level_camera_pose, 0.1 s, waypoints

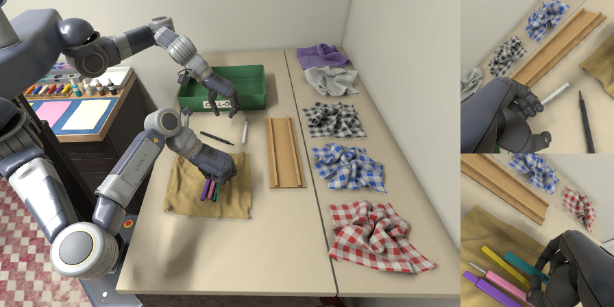R -69 603 517, 0 100 0, 99 0 -12, 0, tips 18 35 106, 19 55 108, 7 45 63, -10 42 56, -22 42 51. L -59 564 777, -1 100 0, -98 -1 18, 31, tips 15 -24 125, 21 -69 125, 4 -70 125, -12 -70 121, -28 -72 109. Base. Camera 641, -5 70 72, 100 7 0
R483651379500600500599500488000t500500500i500500500m500500500r500500500l500500500 L485641444499600500402499518031t500500500i500500500m500500500r500500500l500500500 B500500500

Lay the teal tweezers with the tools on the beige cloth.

R480653386499600500599501487000t501510495i502490494r500499501l501499501 L485641444500600500402500519031i500499500r500501500
